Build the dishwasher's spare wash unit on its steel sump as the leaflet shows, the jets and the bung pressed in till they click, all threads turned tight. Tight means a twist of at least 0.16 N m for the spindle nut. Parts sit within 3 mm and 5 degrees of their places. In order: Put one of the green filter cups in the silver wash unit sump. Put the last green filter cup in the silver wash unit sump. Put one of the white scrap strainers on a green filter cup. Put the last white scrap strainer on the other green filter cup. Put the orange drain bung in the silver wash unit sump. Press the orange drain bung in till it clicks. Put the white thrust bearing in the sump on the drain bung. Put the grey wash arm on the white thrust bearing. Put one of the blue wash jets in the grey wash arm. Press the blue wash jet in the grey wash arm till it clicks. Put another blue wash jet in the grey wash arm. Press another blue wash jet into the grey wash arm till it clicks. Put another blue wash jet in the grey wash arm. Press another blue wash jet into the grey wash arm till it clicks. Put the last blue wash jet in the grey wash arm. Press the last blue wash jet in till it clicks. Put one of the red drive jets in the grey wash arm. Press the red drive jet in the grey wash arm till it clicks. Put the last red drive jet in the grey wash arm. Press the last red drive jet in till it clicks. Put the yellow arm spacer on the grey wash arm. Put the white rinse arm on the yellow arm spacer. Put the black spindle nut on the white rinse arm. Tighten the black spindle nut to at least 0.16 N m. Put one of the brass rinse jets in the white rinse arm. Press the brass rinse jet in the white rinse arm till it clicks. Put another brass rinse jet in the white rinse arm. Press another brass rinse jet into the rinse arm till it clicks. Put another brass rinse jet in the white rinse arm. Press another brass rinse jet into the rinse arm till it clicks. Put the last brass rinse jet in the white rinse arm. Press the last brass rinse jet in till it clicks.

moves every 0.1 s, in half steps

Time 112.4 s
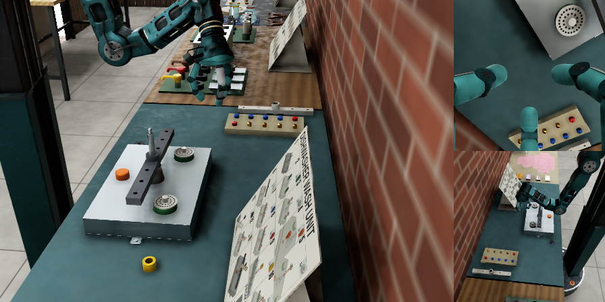C530 R492621531499600497463502593050t500467652i529517652m471517652e427595554

R575516602501468498500
R567520606500470500500
R556524611498470499500
R551528615500470497500
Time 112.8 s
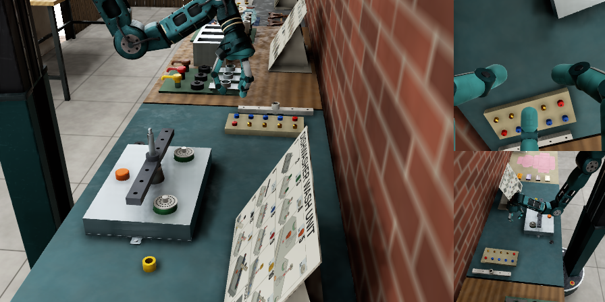C530 R506625554500600496443503582050t500467652i529517652m471517652e434593560

R540532616501470498500
R533538616501472498500
R523544617501472498500
R513550617501472498500
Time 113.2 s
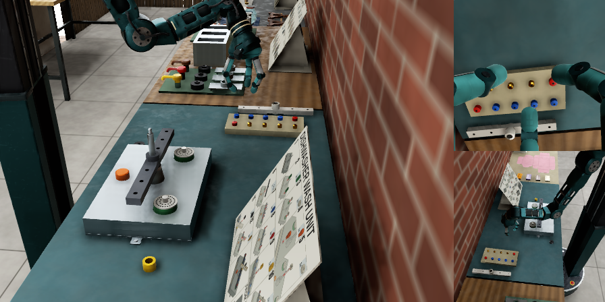C530 R513633578501600496427504568050t500467652i529517652m471517652e438590569

R504556616503472500500
R495562611503474500500
R485566602503476500500
R475570590504478501500
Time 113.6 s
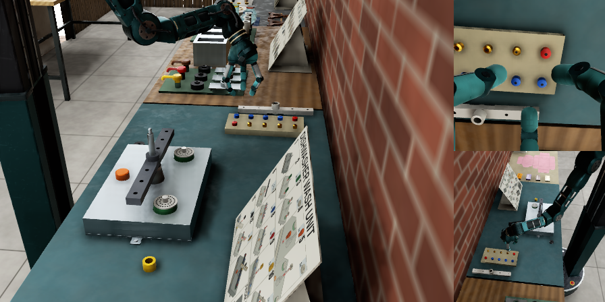C530 R511646601501600497416503554050t500467652i529517652m471517652e439588577

R473566574504482501500
R472558556504486501500
R477544535504490501500
R482532522503492502500
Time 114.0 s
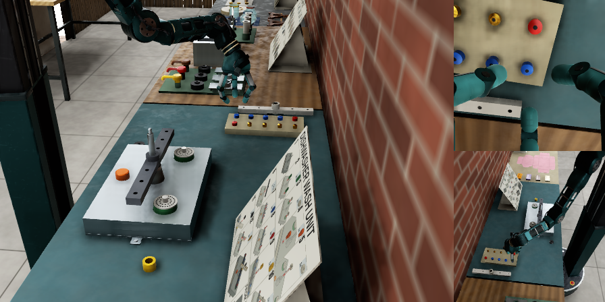C530 R506657612501600500411501546050t500467652i529517652m471517652e438588581

R490518510502496501500
R498508503
hold
hold
R505512503t500502500i498499500m502499500
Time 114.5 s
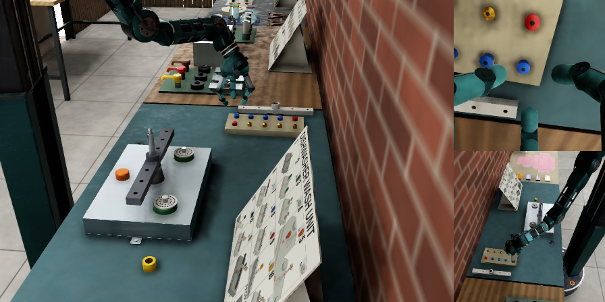C530 R505658613500600500410500545050t500467652i529517652m471517652e437588582

R511526505t500507500i493496500m507496500
R513540506t500502499i497498499m503498499
R509550504t500512496i484491494m516491494
R503550502t500503500i498499500m502499500
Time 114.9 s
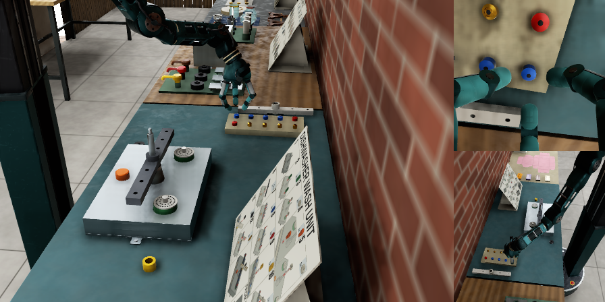C530 R507665614500600500411500545036t500473651i522513651m478513651e442584585

R500542500t500501502i499499502m501499502
R500530500t500499503i503501503m498501503
R500522500t500504499i495497498m505497498
Rt500518492i478487488m522487488
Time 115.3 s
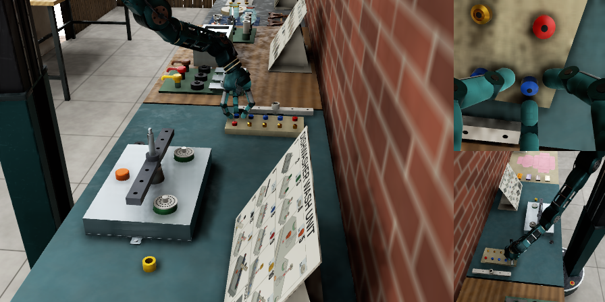C530 R507672614500600500411500545032t500475653i521512652m479512652e446580588

Rt500504499i496498499m504498499
Rt500507497i491495496m509495496
Rt500492504i509505505m491505505
Rt500492504i510506505m490506505
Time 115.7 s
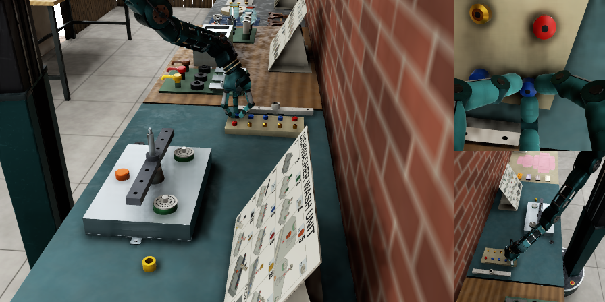C530 R507672614500600500411500545015t500482650i513508650m487508650e446580588

Rt500491504i512507505m488507505
Rt500496502i506504502m494503502
R498506499m496502501
R498508499t500499500
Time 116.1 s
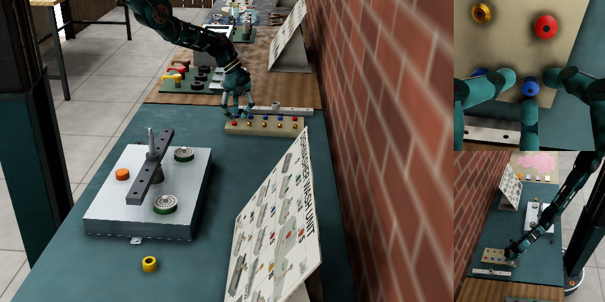C530 R507672614501600500411500545031t500476653i521512653m479512653e446580588

R498510499
hold
hold
R497506498
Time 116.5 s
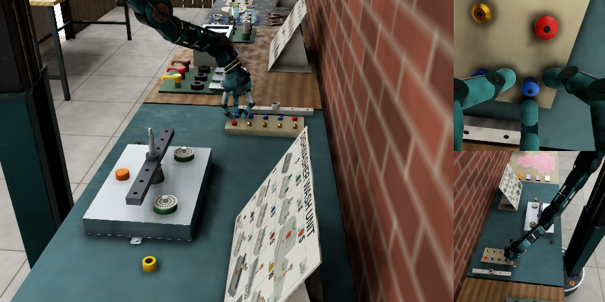C530 R508672614501600500411500545031t500476653i521512653m479512653e447580588

R495502497t500500499
Rt500500499
Rt500501499
R498502499t500501500i502501500m499501500
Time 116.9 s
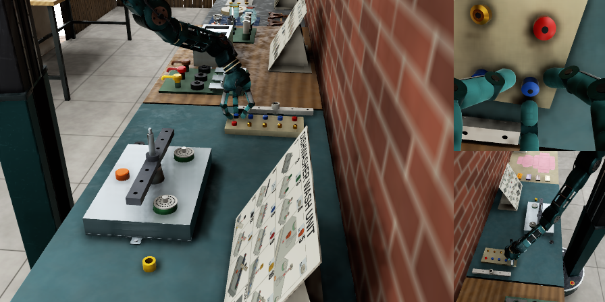C530 R507672614500600500411500545032t500476652i521512653m478512653e445581587

hold
Rt500501501i498499500m503498500
Rt500504501i495497500m505497500
Rt500505500
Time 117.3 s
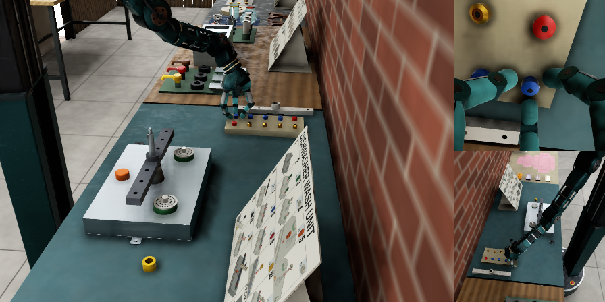C530 R507672614500600500411500545030t500478653i521512653m480512653e445581587

R500502500t500506499i495497499m506497499
Rt500506499i495497499m506497499
Rt500505500i495497500m505497500
Rt500504500m504497500
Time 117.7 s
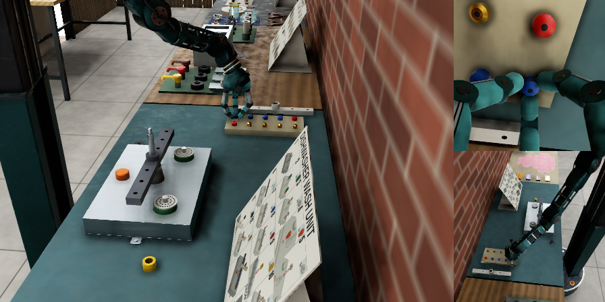C530 R507672614500600500411500545016t500484653i515509653m486508653e445581587

Rt500499500i501500500m504497500
Rt500503499i496498498m504498498
Rt500508496i490494494m509495494
Rt500510496i487493494m510494494
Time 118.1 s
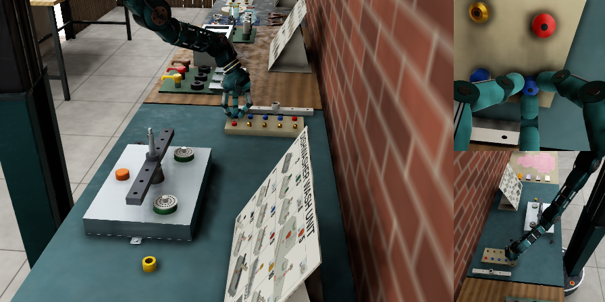C530 R507672614500600500411500545014t500485652i514508653m488507652e445581587

hold
R500498500i489493494
R500488500
R501474498
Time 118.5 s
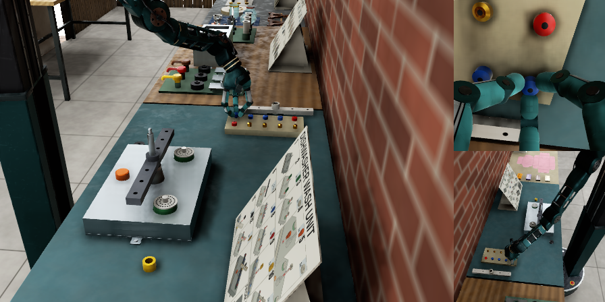C530 R507670614500600500411500545013t500485652i514508652m488507652e444582587

R507462493498502499500
R519454484498504499500
R527450462500508500500
R532448437499512502500
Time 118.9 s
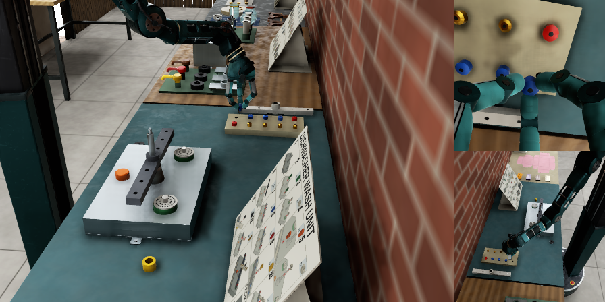C530 R511660608501600500412501548013t500485652i514508652m488507652e442585583

R530452409500516503500
R528456390500518503500t500509496i489492494
R519466379500518503500t500510495i488492493m511494494
R513472377500518503500t500511494i487491492m512493493
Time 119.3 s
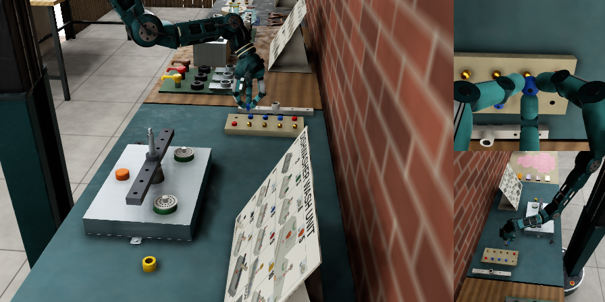C530 R516651585499600500419499559013t500486652i514508652m488507652e441588573

R504478376500518503500t500512494i485490491m514492492
R497480376502518504500i485490491
R490482375502518501500i485490491
R481484374502518501500i485490491m513492492
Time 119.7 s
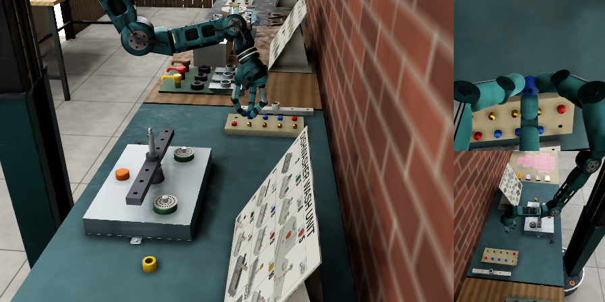C530 R515646559498600503428497569012t500486652i514508652m488507652e439591562

R473486376502518501500t500508496i490493494m509495495
R466488378499518502500i490493494
R459490381499518502500i490492494
R453490383500516500500t500509496i489492494
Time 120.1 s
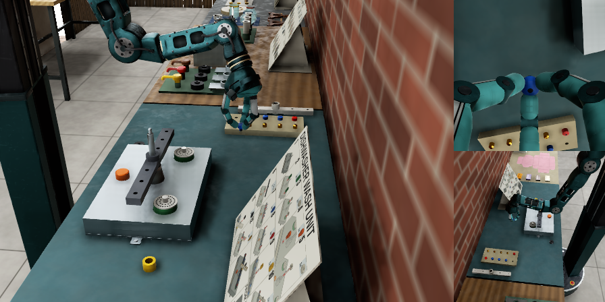C530 R507643534497600504437495578013t500486652i514508652m488507652e434593554

R443492386500516500500t500508496i490492494
R438492390498518499500i490492494
R432492396498520499500t500509496i489492494
R424494400498518499500t500510495i488491493m511493494
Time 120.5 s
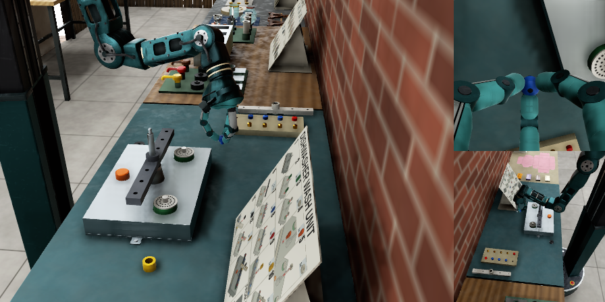C530 R494641511499600504448496585013t500486652i514508652m488507652e426595549

R416496404497518500500t500511495i486490492m513493493
R411496411497520500500t500512494i485490491m513492492
R405496416497520500500i486490491
R400498422497520500500i486490491
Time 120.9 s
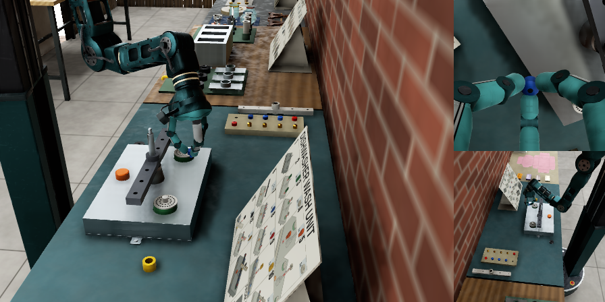C530 R474640493500600503460497592012t500486652i514508652m488507652e418597547

R399498431496520499500t500511495i487490493m511493494
R399500439494518501500t500512494i486489491m513492492
R409506453494516501500i486489491
R425508464497514500500i486489491
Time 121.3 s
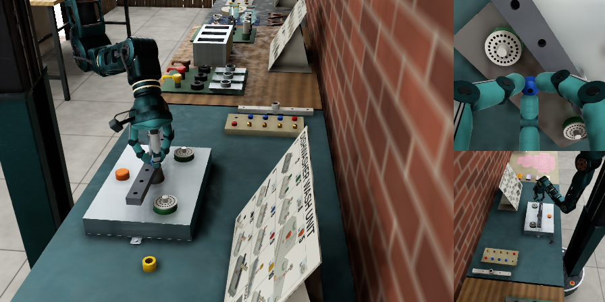C530 R454640481501600501472499596012t500486652i514508652m488507652e411598548

R447512478497510500500t500510495i488490493m511494494
R466514486497508500500t500508496i490492494m508495495
R483512496i490492494
Ri490492494
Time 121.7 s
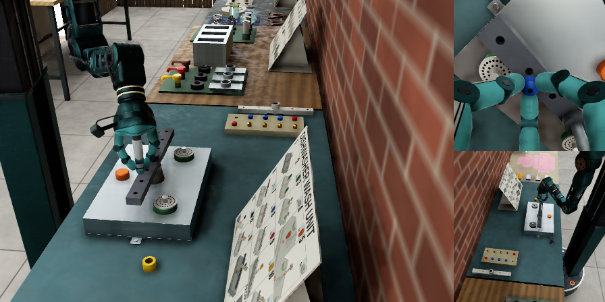C530 R448642478501600500477500597013t500486652i514508652m488507652e408598550

Ri490492495m509495496
Ri490492495
R500504500i490491494
R501514498i490491494
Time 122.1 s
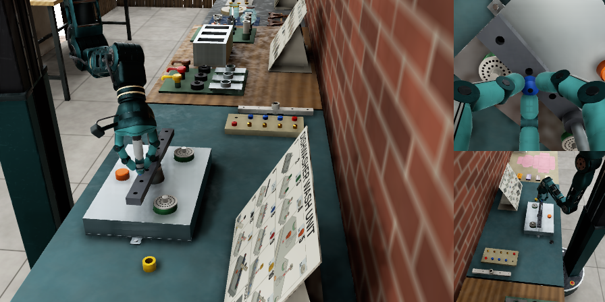C530 R448643478501600500477500597013t500486652i514508653m488507652e408598550

R503526500i490491494
R503526500i490491494
R502520501i490491494
R500516500i490491494
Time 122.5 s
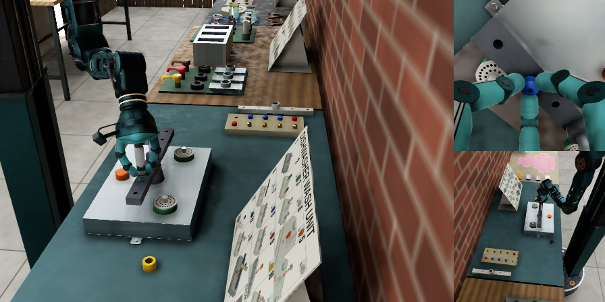C530 R448647478500600500477500597013t500486652i514508653m488507652e408598550

R500514500i490491494
R500510500i490491494
Ri490491494
Ri490491494m508495495
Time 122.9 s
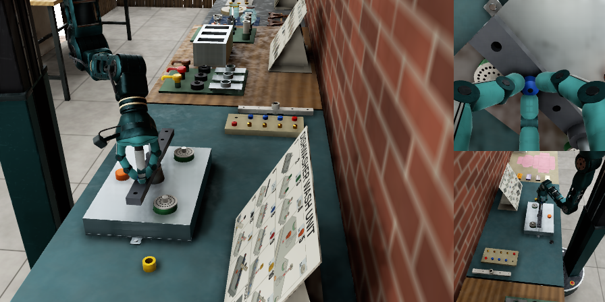C530 R448649478501600500477500597013t500486652i514508652m488507652e408598551

Ri490491494
Rt500507497i492493496m506496497
R500500500t500502499i497498499m502499499
Rt500499500i501500500m499500500
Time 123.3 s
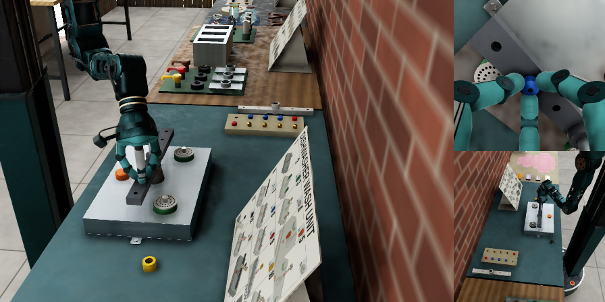C530 R448648478501600500477500597014t500485652i514508653m487507652e408598551

R500500500t500499500i501501500m499501500
R500500500t500498500i501501500m498501500
R500496500t500498500i502501500m498501500
R500490500t500496500i503502500m497502500
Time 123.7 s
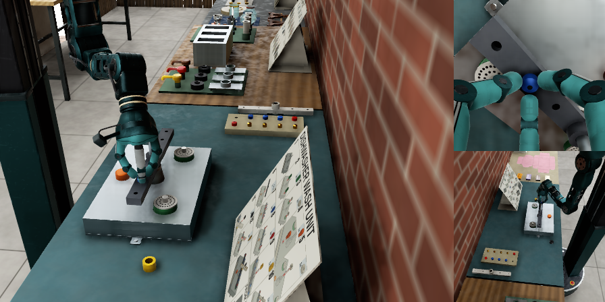C530 R448647478501600500477500597019t500482652i516509653m485508652e408598551

R498486499t500497500m497502500
R497486500i501501499
Rm498501500
hold
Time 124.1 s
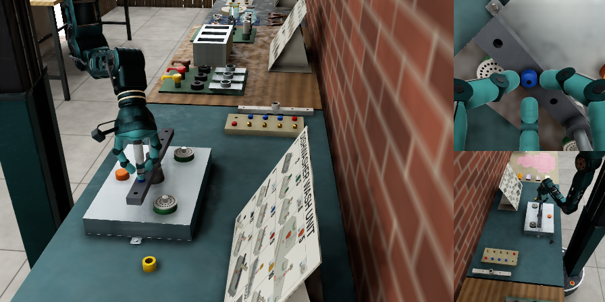C530 R448645478501600500477501597024t500480652i518510652m483510652e408598550

R500502500
hold
Rt500503500i498499500m502499500
Rt500505500i496498500m504498500
Rt500505500
Rt500505500i496498500m504498500
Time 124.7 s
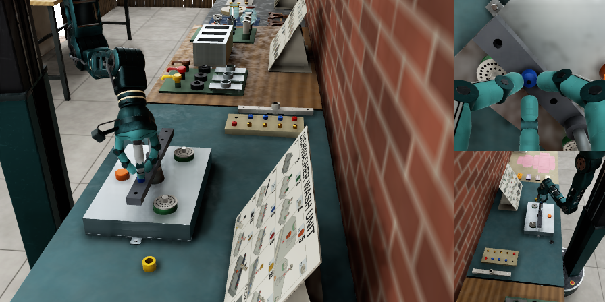C530 R448645478501600500477500597016t500485652i515509652m485508652e408598550

Rt500505500i496498500m504498500
Rt500505500i496498500m504498500
Rt500505500i496498500m504497500
Rt500505500i496498500m505497500
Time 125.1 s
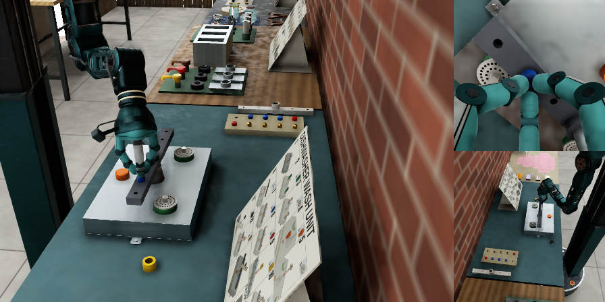C530 R448645478501600500477500597006t500491653i511506652m490506653e408598550

Rt500505500i496498500m505497500
Rt500504500i496498500m505497500
Ri495497500m505497500
R500510500i498499499m503498499
